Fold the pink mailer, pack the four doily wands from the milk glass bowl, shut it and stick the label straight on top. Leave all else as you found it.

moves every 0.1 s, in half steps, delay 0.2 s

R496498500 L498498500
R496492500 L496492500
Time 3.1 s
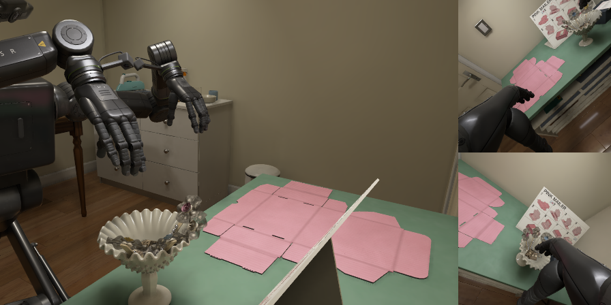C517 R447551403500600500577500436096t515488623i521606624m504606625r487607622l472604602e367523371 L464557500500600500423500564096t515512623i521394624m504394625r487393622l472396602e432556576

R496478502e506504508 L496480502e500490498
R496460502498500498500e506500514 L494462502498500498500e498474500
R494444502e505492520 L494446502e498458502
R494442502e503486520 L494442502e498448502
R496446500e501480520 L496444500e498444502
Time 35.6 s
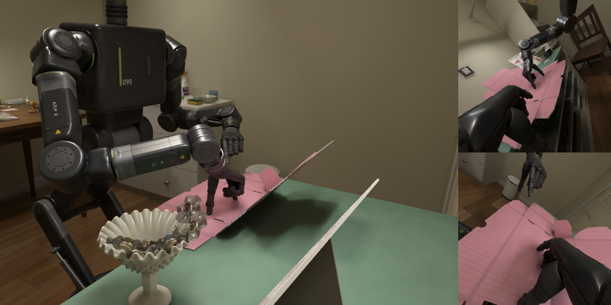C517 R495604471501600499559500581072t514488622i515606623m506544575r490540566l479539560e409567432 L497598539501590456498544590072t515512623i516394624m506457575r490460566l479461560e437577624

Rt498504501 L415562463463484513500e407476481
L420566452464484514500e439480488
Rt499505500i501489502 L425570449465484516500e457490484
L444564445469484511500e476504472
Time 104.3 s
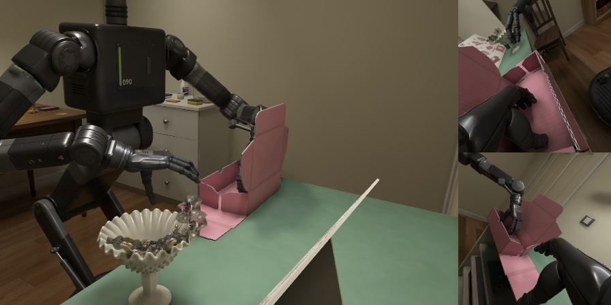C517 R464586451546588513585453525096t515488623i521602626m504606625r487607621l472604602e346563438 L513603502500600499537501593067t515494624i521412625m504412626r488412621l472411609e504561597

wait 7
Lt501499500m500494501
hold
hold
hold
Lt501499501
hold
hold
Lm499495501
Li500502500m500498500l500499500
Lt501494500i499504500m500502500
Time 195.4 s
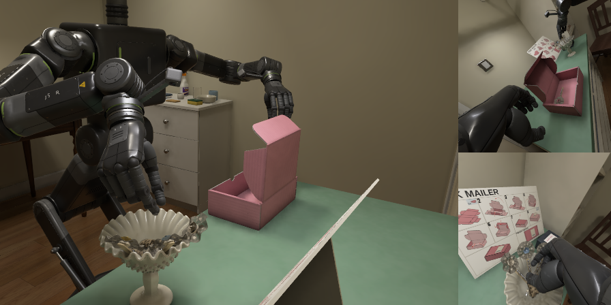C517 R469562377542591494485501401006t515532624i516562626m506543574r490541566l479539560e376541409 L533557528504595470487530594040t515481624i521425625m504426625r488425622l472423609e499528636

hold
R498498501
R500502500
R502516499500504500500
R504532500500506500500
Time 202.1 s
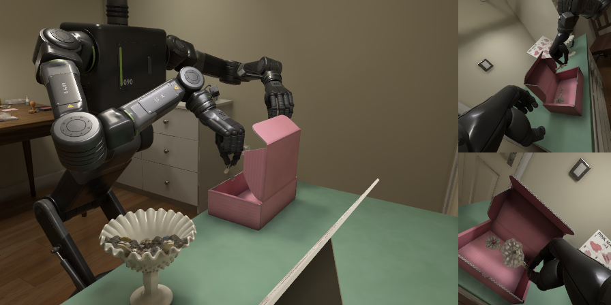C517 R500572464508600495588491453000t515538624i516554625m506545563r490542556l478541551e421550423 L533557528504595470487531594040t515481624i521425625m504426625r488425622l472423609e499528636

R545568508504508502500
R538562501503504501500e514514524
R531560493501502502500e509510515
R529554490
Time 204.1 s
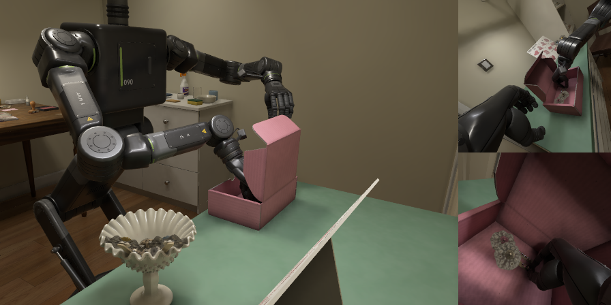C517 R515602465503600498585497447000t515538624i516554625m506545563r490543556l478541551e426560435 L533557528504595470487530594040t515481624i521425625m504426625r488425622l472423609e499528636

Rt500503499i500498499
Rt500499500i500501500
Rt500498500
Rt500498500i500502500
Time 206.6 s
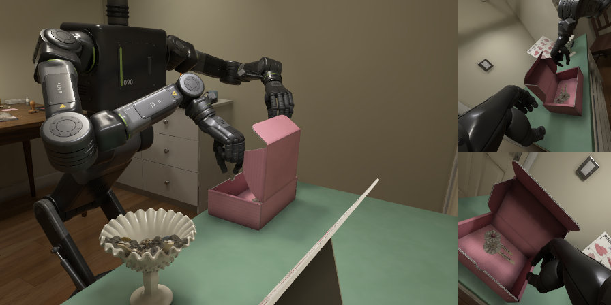C517 R497573458506600493592492463005t515532624i516561625m506544574r490540566l479539559e415548419 L533557528504595470487531594040t515481624i521425625m504426625r488425622l472423609e499528636

R457446379472448500500
R452458377474450499500
R446470376475454501500
R443478374477458500500
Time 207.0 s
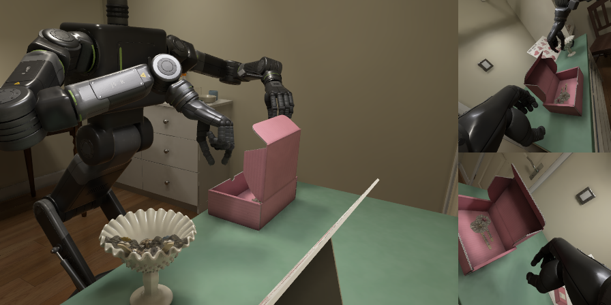C517 R490561435511597477599488497005t515532624i516561625m506544574r490540566l479539559e395533407 L533557528504595470487531594040t515481624i521425625m504426625r488425622l472423609e499528636

R440486373477460500500
R438492369478460499500
R439494371478460499500
R440496373479460501500
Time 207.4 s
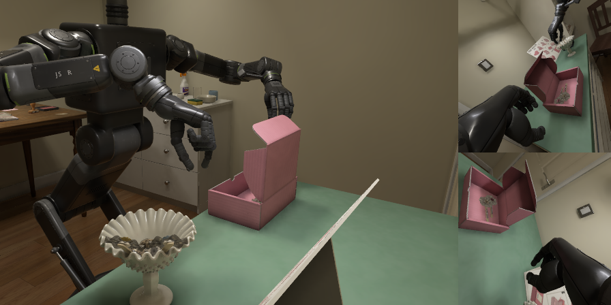C517 R480556411519592467596491527005t515532624i516561625m506544574r490540566l479539559e373523404 L533557528504595470487531594040t515481624i521425625m504426625r488425622l472423609e499528636

R444500380479462501500
R455514399482468501500
R470530420487476501500
R488550444491484501500
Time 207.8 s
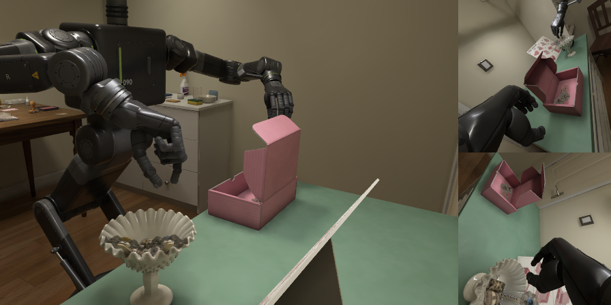C517 R469555387528587460586496551005t515532624i516561625m506544574r490540566l479539559e361517406 L533557528504595470487531594040t515481624i521425625m504426625r488425622l472423609e499528636

R500560465
R505544485
hold
R501500502
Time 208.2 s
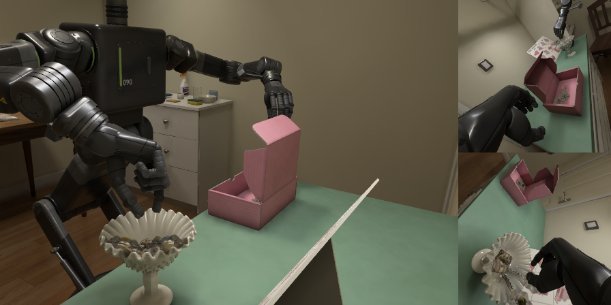C517 R465563374533585459579500562005t515532624i516561625m506544574r490540566l479539559e362519407 L533557528504595470487530594040t515481624i521425625m504426625r488425622l472423609e499528636

hold
hold
hold
hold
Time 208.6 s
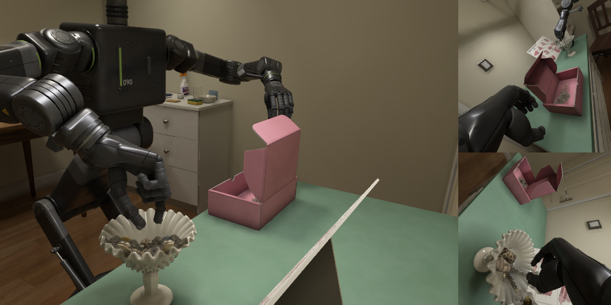C517 R466566374533585458579500561005t515532624i516561625m506544574r490540566l479539559e362520406 L533557528504595470487530594040t515481624i521425625m504426625r488425622l472423609e499528636

R501498502
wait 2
R503514498500502500500
R506532494500504500500
R509544492500506500500
R508542490e511508498
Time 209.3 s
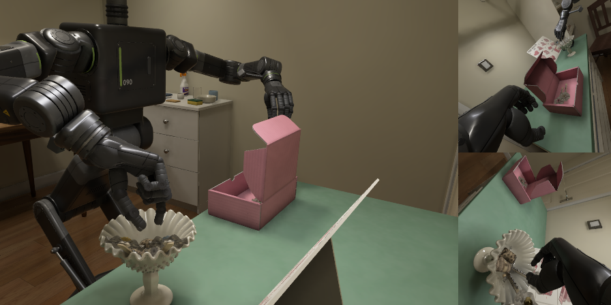C517 R466568374532585458579500561005t515532624i516561625m506544574r490540566l479539559e362521406 L533557528504595470487530594040t515481624i521425625m504426625r488425622l472423609e499528636

R508538493500504500500
R507530491
R507524491
R507520491
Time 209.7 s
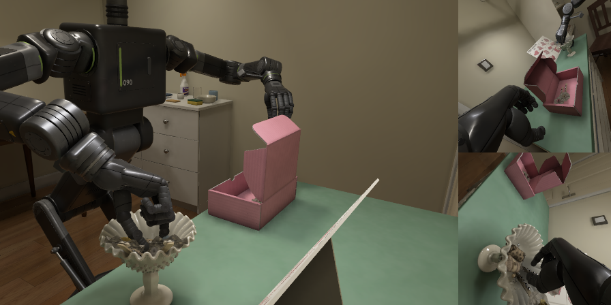C517 R468576372531585457581500558005t515532624i516561625m506544574r490540566l479539559e365523406 L533557528504595470487530594040t515481624i521425625m504426625r488425622l472423609e499528636

hold
Rt500499501
R499500498t500498501
hold
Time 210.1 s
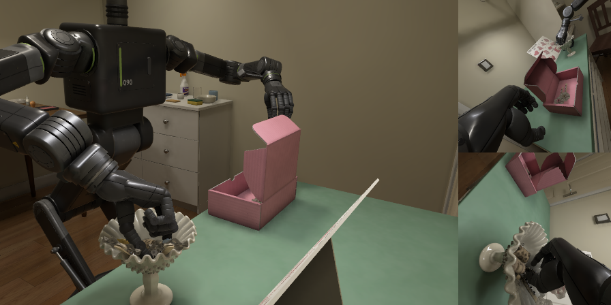C517 R469579370531585457581500558005t515533624i516561625m506544574r490540566l479539559e367525406 L533557528504595470487530594040t515481624i521425625m504426625r488425622l472423609e499528636

R500500500500502500500
hold
hold
Rt500498500
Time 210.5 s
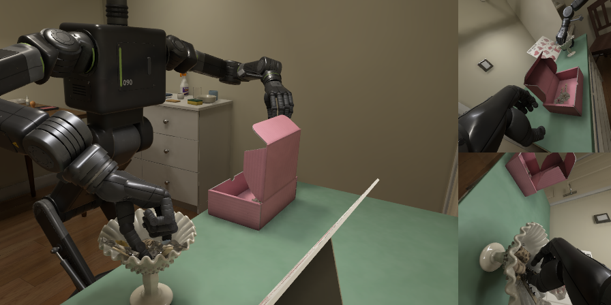C517 R469579370531585457581500558005t515533624i516561625m506544574r490540566l479539559e367525406 L533557528504595470487530594040t515481624i521425625m504426625r488425622l472423609e499528636

Rt500505500i500496500
hold
Ri500496500
Rt499504500i500496500
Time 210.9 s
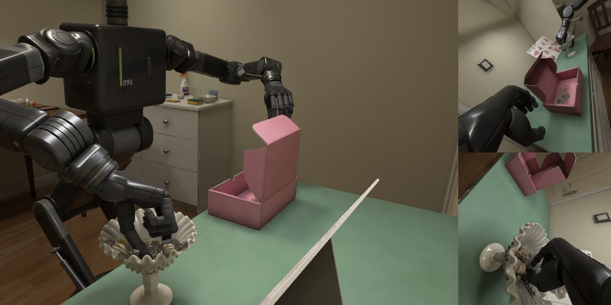C517 R469579370530585457582500558002t515535624i516560625m506544574r490540566l479539559e367525406 L533557528504595470487530594040t515481624i521425625m504426625r488425622l472423609e499528636

Rt499504500i500496500
Rt500501500i500499500
Rt501504498i501495498m500500499r500500499
Rt501508496i502491496m501500497r500500497l500500498
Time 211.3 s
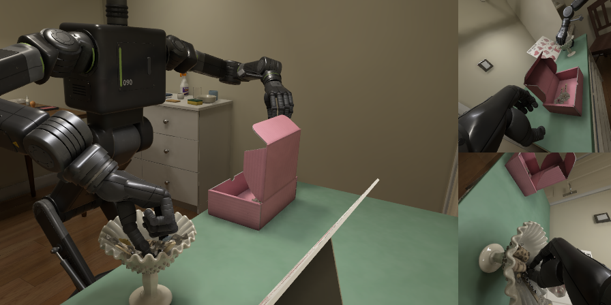C517 R469579370531585457582500558000t515538625i516557626m506544574r490540566l479539559e367525406 L533557528504595470487530594040t515481624i521425625m504426625r488425622l472423609e499528636

Rt501511496i502490496l501500497
Rm500500497r500500497
Rt500506498i501494498m500500497r500500497l501501497
Rt499503499i500497499m500500497
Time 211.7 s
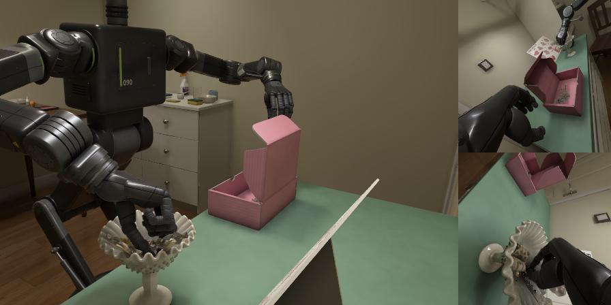C517 R469579370530585457582500558000t516539624i517556625m507544571r490540563l479539557e367525406 L533557528504595470487530594040t515481624i521425625m504426625r488425622l472423609e499528636

Rm500500497r500500497l500500498
Rm500500497r500501498l500501499
hold
hold
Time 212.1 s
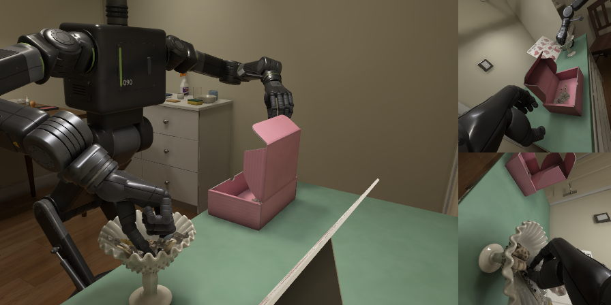C517 R469579370530585457582500558000t516539624i516556625m506544568r490540560l479540554e367525406 L533557528504595470487530594040t515481624i521425625m504426625r488425622l472423609e499528636

hold
R498494501489500493500
R498488501480500486500
R501476497477500486500
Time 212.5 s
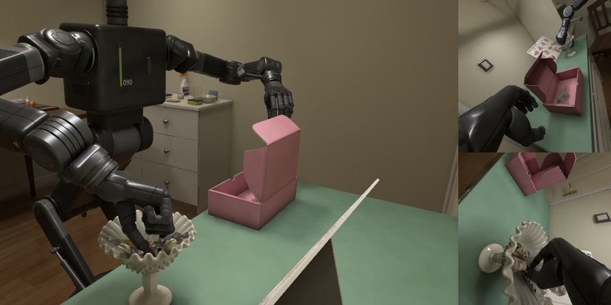C517 R469579370531585457582500558000t516539624i516556625m506544566r490541559l479541554e367525406 L533557528504595470487530594040t515481624i521425625m504426625r488425622l472423609e499528636

R507464491483500487500
R510450489488500491500
R510438489491500493500
R509424499
